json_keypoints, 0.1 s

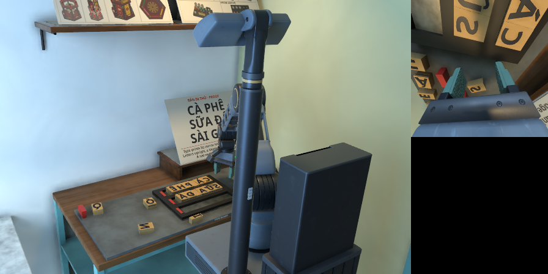R 494 -170 75, 0 0 -100, 89 45 0, 60. Base. Camera -711 695 790, 79 -50 -35, -52 -85 4
{"arm": {"points": [493.6, -169.9, 194.6, 457.9, -187.8, 74.5, 529.3, -151.6, 74.6]}, "base": [0.0, 0.0, 0.000]}

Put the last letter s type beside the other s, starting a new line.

{"arm": {"points": [503.7, -225.3, 189.8, 469.9, -247.7, 69.9, 537.6, -204.9, 69.6]}}
